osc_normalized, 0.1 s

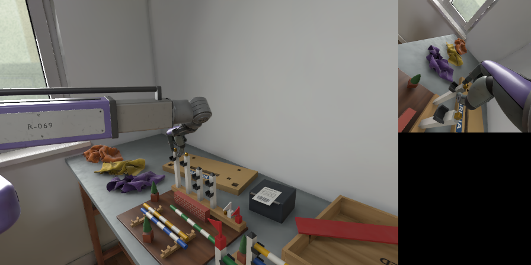R 630 -126 179, 13 14 -98, 18 97 17, 7, tips 15 30 122, 15 67 123, 6 36 87, -8 31 79, -18 32 71. Base. Camera 26 -688 512, 76 57 -30, 59 -81 -4

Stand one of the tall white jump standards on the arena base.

[0.000, 0.000, 0.000, 0.000, 0.000, 0.000, 0.95, -0.003, 0.006, 0.000, 0.000, -0.010, -0.003, 0.000, 0.000, 0.000, 0.000, 0.000, 0.000, 0.000, 0.000, 0.000, 0.000, 0.000, 0.000]
